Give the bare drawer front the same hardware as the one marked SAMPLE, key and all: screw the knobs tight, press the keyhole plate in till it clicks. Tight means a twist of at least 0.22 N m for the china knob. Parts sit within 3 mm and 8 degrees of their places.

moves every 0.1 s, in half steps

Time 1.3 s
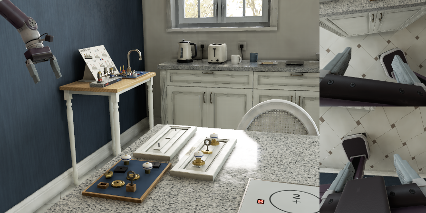C514 R359570485499600500493500400094e314470516 L386565639536590476440503420094e321470622

hold
B503502497
B510507488
L503500501 B520515477
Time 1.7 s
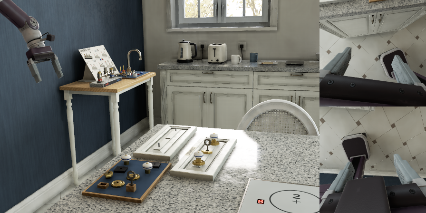C514 R359570485500600500491500400094e315470517 L389565638536590475438503422094e323470623

R506500504 B530522466
B539527457
B546531449
B551534444
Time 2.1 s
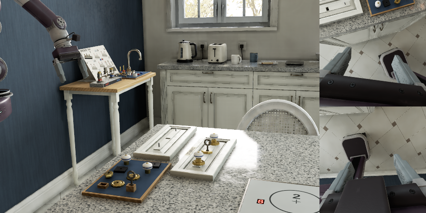C514 R366570488499600500477500403094e326471524 L418565636532590470428503431094e347470629

R502500499 B553535441
B553535440
B551534442
B547532447
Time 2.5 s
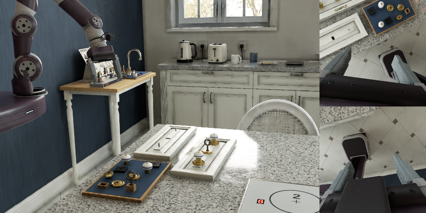C514 R375570489499600500460500408094e341470532 L452565625526590465417502444094e380470631

B541528454
B534523462
B525517472
B514510484
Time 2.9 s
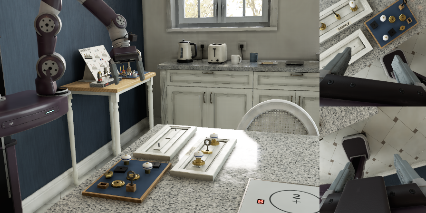C514 R381570489499600500451500413094e352470535 L471566616522590462412502453094e402470629

hold
hold
hold
L500500500
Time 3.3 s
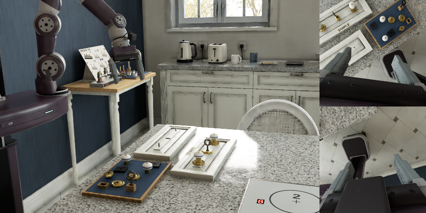C514 R379570489500600500451500413094e353470536 L470565616523590462411503454094e404470629

hold
hold
hold
hold
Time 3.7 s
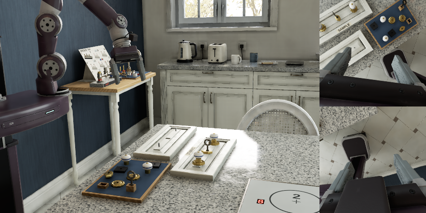C514 R380570489499600500451500413094e353470535 L471565616522590462411502454094e404470629

hold
L503502496500502500500
L515510481500508500500
L532524457501516502500
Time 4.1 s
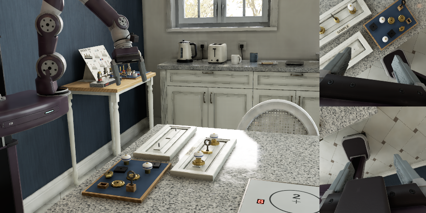C514 R380570489499600500451500413094e353470535 L473567613521590462410503457094e406471629

L545542428501524502500
L551560401501532502500
L546580374501536502500
L531598352503540501500
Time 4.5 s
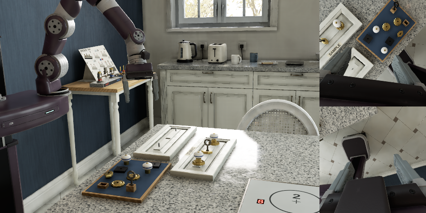C514 R380570489499600500451500413094e353470536 L482579594510591460403500477094e427478624

L508610342504542500500
L485614344504540498500
L466610361504536498500
L456594390504530498500
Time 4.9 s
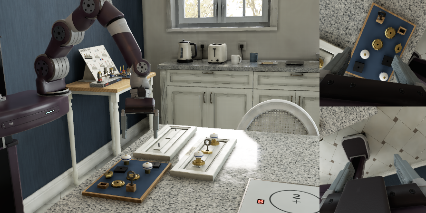C514 R380570488499600500451500413094e353470536 L479607559496594465400499509094e445494602

L458572420502522499500
L472542454499514498500
L488516481
L496502497
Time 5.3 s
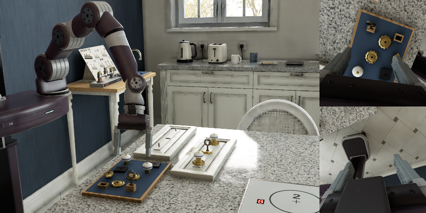C514 R380570488499600500451500413094e353470536 L474615550494594466402500518094e446503592

hold
hold
hold
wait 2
L499496503
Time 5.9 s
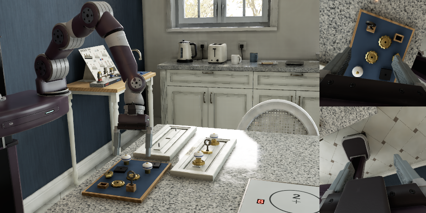C514 R380570488499600500451500413094e353470536 L474615550494594466402500518094e446503592

hold
hold
hold
L496514506500500500465
L495530512
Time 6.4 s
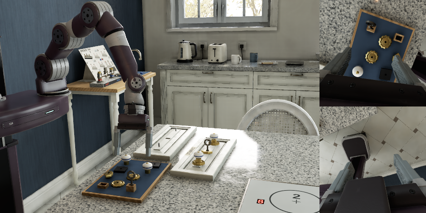C514 R380570488499600500451500413094e353470536 L474615550494594466402500518094e447503592

L494534514
L495528512
L497514508
hold
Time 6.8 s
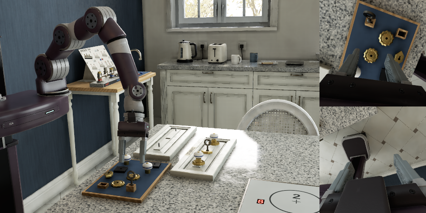C514 R380570488499600500451500413094e353470536 L473622553494594466402500518059e449507592

L498498501
hold
hold
hold
L499514503
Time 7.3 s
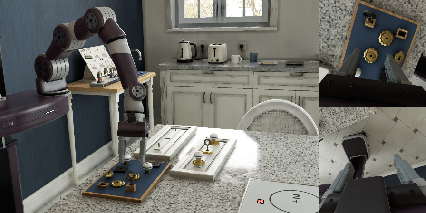C514 R380570488499600500451500413094e353470536 L473622553494594466402500518059e449507592

L501532502
L500544500
L500546500
L499538503
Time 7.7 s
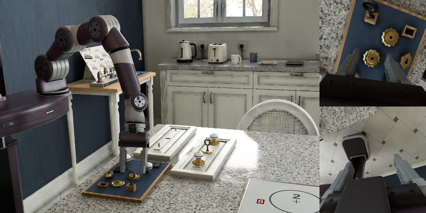C514 R380570488499600500451500413094e353470536 L473632553493594466402500518059e452514590

L497526504
L498512501
hold
hold
hold
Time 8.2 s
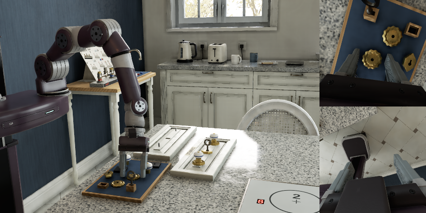C514 R380570488499600500451500413094e353470536 L473635553494594466402500518059e453517589

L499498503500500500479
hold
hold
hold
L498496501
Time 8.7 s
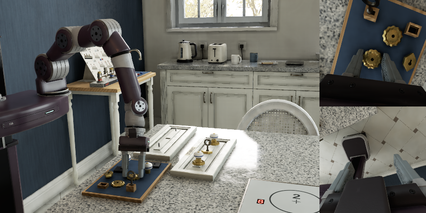C514 R380570488499600500451500413094e353470536 L473635553494594466402500518043e453517589

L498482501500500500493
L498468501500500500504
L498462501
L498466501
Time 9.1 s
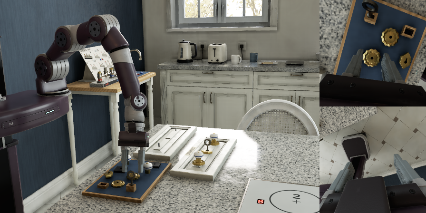C514 R380570488499600500451500413094e353470536 L473629553494594466402500518044e451513590

L499482503
L499494503
L499498503500500500514
hold
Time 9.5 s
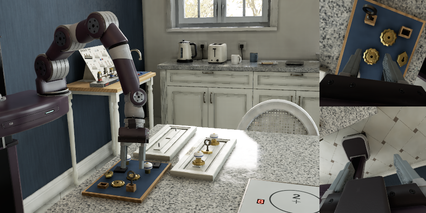C514 R380570488499600500451500413094e353470536 L473627553494594466402500518052e451511591

L498500501500500500486
hold
hold
hold
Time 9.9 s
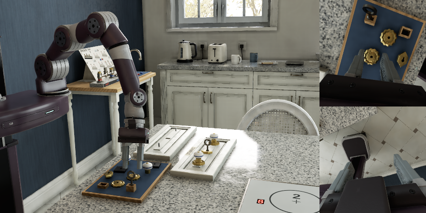C514 R380570488499600500451500413094e353470536 L473627553494594466402500518038e451511591

L501514502500502500521
L500532500
Re498500501 L500534500e517526489
L499526503
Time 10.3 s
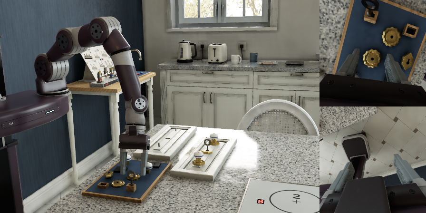C514 R380570488499600500451500413094e353471536 L473633553493594467402499519059e453515589

L499514503
hold
L496498502
hold
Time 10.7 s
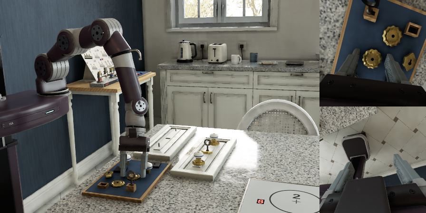C514 R380570488499600500451500413094e353471536 L473634553493594467402499519059e454517589

hold
L500498500499500498479
hold
hold
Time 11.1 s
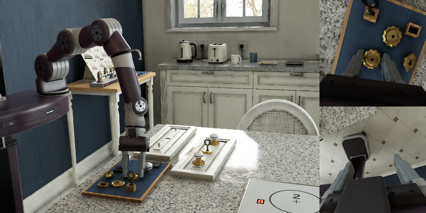C514 R380570488499600500451500413094e353471536 L473634553494594466402500519043e454517589

hold
L499496503
L499482503500500500493
L498468501500500500504
L498464501
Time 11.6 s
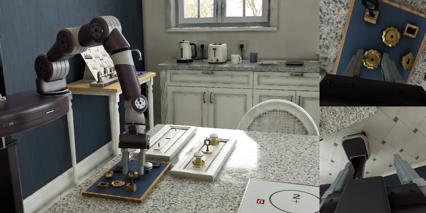C514 R380570488499600500451500413094e353471536 L474632553494594466402500518043e453514590

L496468502
L497480504
hold
hold
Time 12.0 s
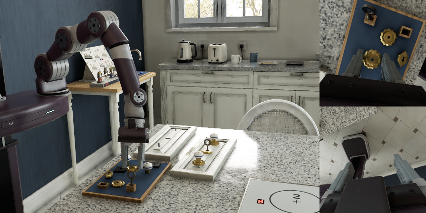C514 R380570488499600500451500413094e353471536 L473627553494594466402500519043e451510590

hold
hold
L498498501
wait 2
L499476503
